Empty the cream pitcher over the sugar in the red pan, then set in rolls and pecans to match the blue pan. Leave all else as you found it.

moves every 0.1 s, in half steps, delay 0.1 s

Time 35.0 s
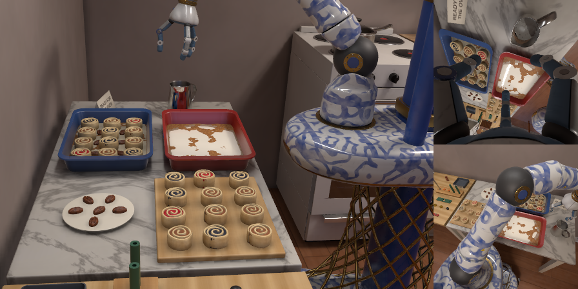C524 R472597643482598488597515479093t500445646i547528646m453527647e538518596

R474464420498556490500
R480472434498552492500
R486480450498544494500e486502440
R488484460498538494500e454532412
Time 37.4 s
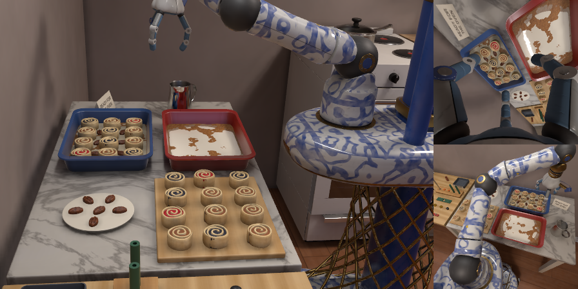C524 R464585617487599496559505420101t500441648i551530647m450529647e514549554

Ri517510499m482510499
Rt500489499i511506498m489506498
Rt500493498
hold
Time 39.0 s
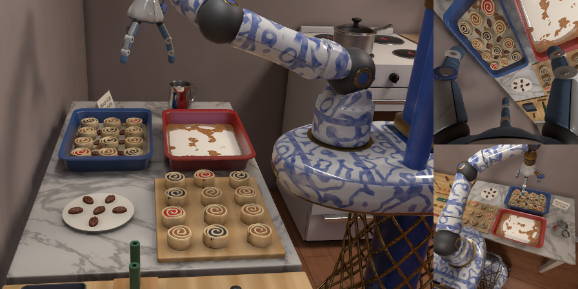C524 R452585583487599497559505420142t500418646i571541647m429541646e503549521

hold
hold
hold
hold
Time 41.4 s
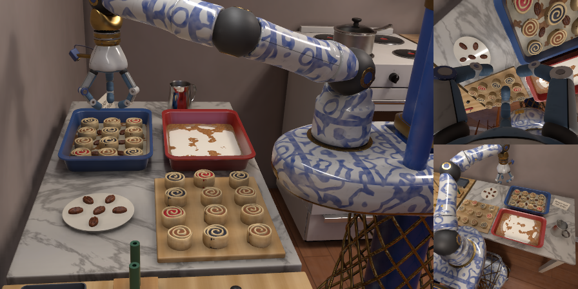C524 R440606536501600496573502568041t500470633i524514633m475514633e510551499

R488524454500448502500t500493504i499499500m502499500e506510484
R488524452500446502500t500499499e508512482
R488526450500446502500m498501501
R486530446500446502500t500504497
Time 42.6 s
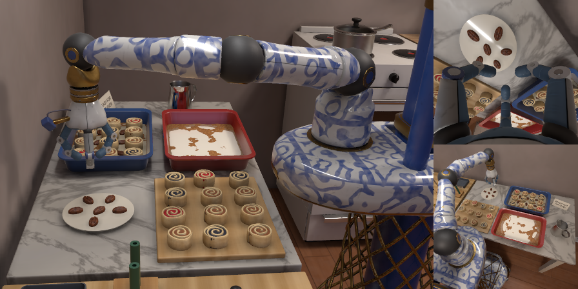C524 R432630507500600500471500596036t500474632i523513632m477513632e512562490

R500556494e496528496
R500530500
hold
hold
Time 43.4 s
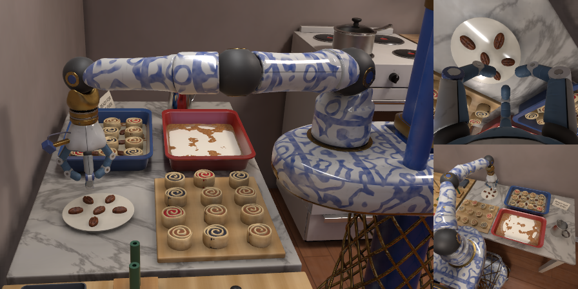C524 R432640506500600500470500595036t500474632i523513632m477513632e511568489

hold
hold
hold
Re498490504
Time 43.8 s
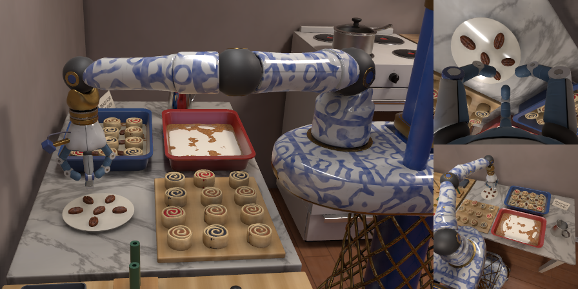C524 R432640506500600500470500595036t500474632i523513632m477513632e511568489

R500500500e496466514
Re494448524
Re494446530
Re494452532
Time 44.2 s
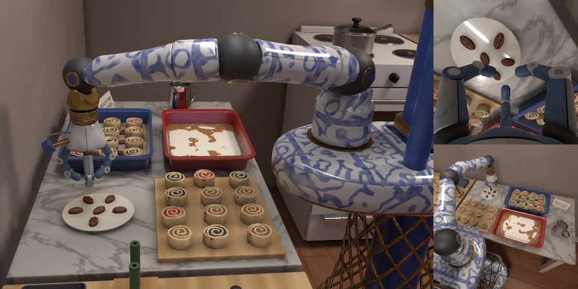C524 R432640506500600500470500596036t500474632i523513632m477513632e511562492

Re492456536
R500498498e492460538
R500500498500498500500e492464542
Re490468546
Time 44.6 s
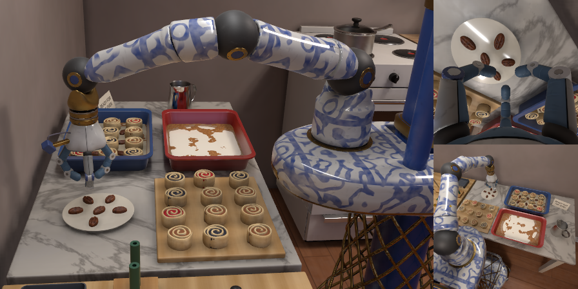C524 R431640505500600500470500596036t500474632i523513632m477513632e509552500

Re490474546
Re490478546
R502498500e492482542
Re494492524
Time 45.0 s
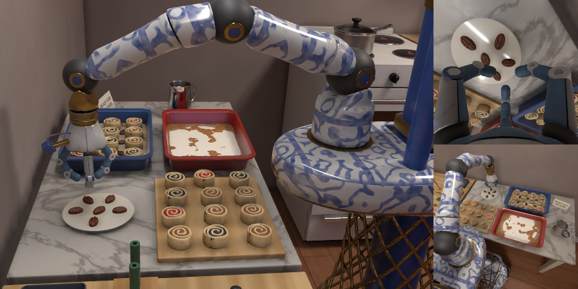C524 R431640505500600500470500595036t500474632i523513632m477513632e507547509

hold
hold
R500500500
hold
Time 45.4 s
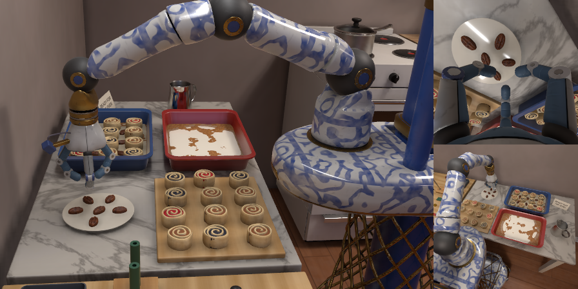C524 R432640506500600500470500595036t500474632i523513632m477513632e506545512

R500502500500492500500
R498506500500478500500
R496510502500468500500
R496512502500460500500
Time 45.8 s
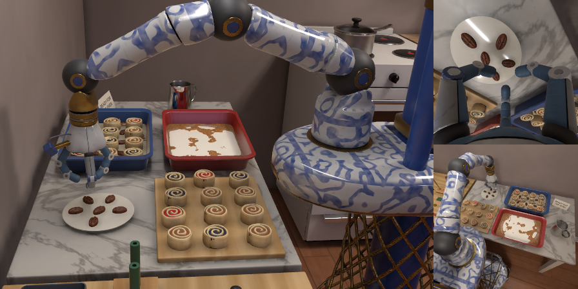C524 R431641505500600500460500592036t500474632i523513632m477513632e506546512

R498518500500464500500
R498526502500476500500
R498536502
R498542500500496500500
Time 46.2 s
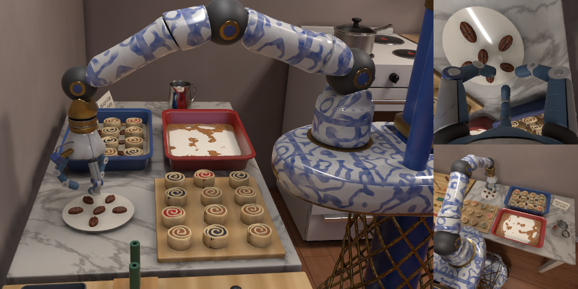C524 R431645506500600500441500581036t500474632i523513632m477513632e505548514

R500544500
R500538500
R500526500
hold
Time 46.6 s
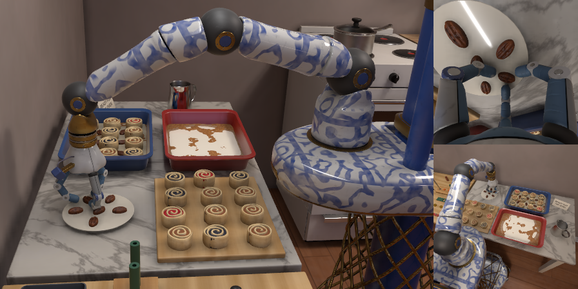C524 R430653506500600500440500580036t500474632i523513632m477513632e503554514

R500512500t500499501
hold
Rt500500502
Rt500505501i496498500m504498500
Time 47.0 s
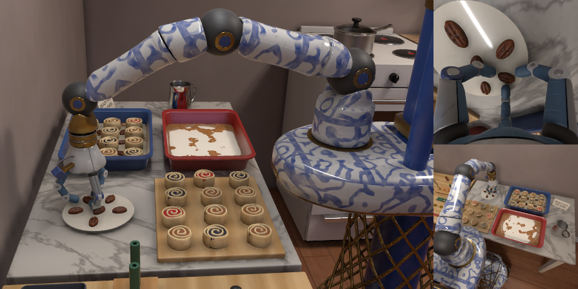C524 R430653506500600499440501580037t500473631i523513632m477513632e502554515

hold
Ri496498500m504498500
Rt500504500i496498500m504498500
Rt500504500i496498500m504498500
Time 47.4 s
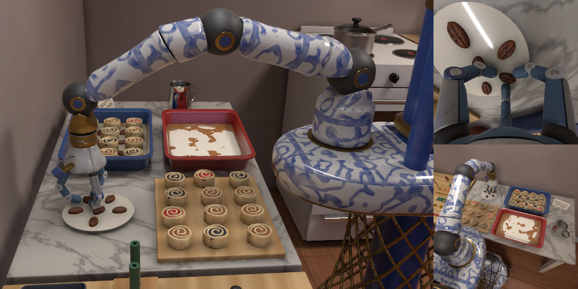C524 R431653505501600499440502580029t500476632i519511632m481511632e502554514

Rt500505500i496498500m504497500
Rt500505500i496497500m504497500
Rt500505500i496497500m504497500
Rt500504501i499500500m501500500
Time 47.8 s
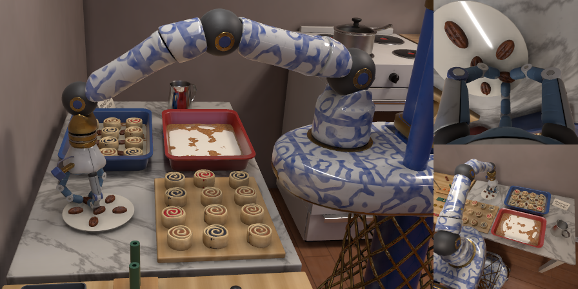C524 R430654506501600499440501580020t500480633i515508632m485508632e502554515

Rt500501499i498500499m503500499
Rt500502498i496498497m504498497
hold
R502498500i496498498m504498498
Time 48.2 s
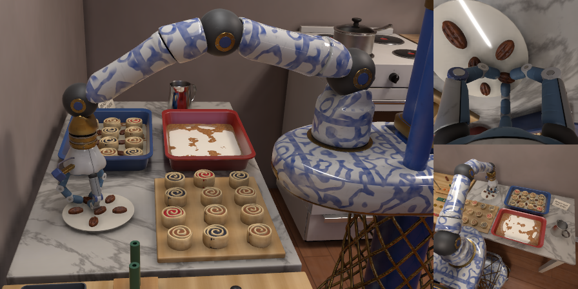C524 R430654506500600500440500580020t500480632i515508632m485508632e503554514

R502486500
R500464500
R500444500
R510428518
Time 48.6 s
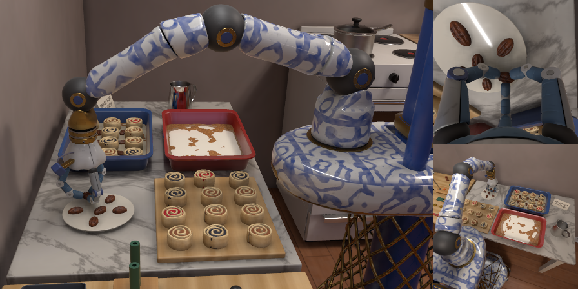C524 R430649506500600500440500580019t500481632i515508632m485508632e503552514

R524416544
R540430574
R552460594
R558484608
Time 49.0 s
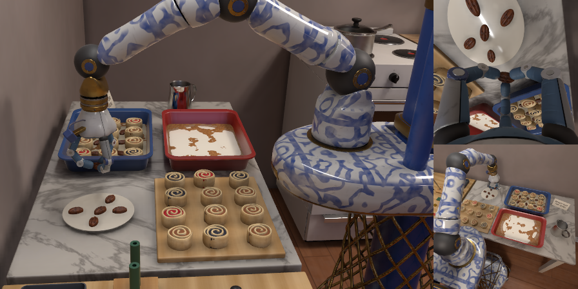C524 R437634517499600500440499580019t500481632i515508632m485508632e509537518

R562494612
R562498612
R562498610
R562498612
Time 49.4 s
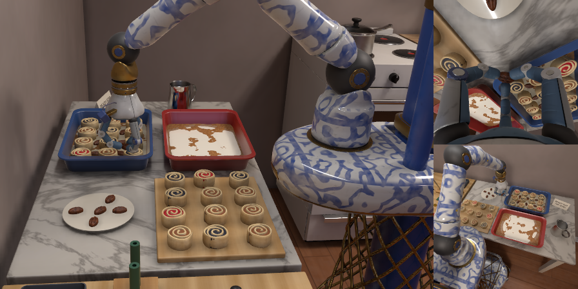C524 R450633541499600500440500580019t500481632i515508632m485508632e515525529

R560498612
R560500612
R560500612
R560498612i496500499
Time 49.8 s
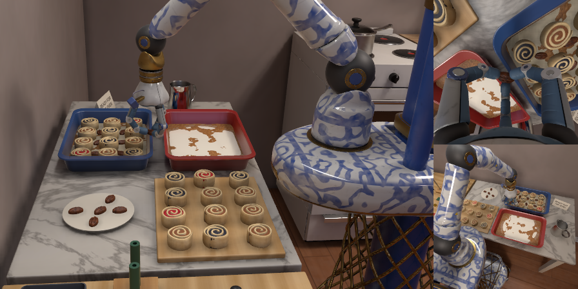C524 R463633564499600500440500580019t500481632i515508632m485508632e521518540

R560498612
R560498610
R560498610
R558502606i496499498
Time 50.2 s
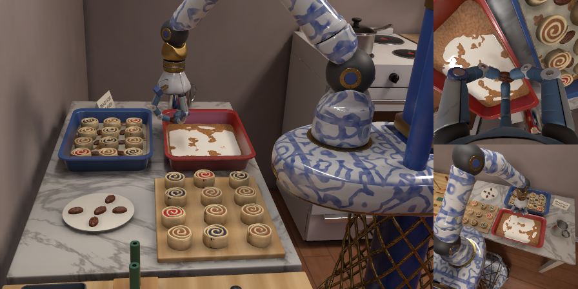C524 R476633588499600500440500580019t500481632i514508633m485508632e525516552

R554508598
R540516574
R524526546502502500500
R510524522
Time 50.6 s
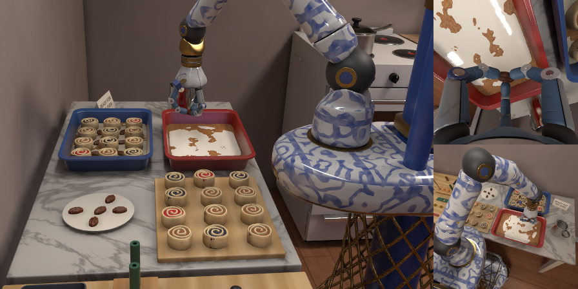C524 R486635606500600500441500580019t500481632i514508633m485508632e528517563

hold
R502502500
hold
hold
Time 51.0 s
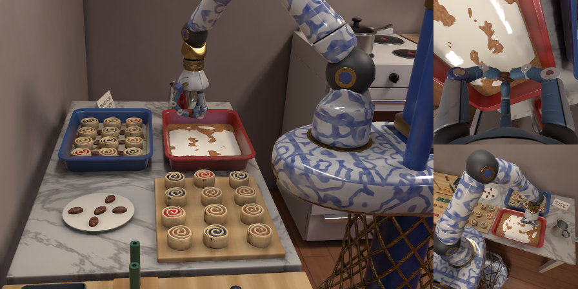C524 R487638608500600501441499581019t500481632i514508633m485508632e527518565

R498512504
R500534514498498498500
R500552514
R500556508
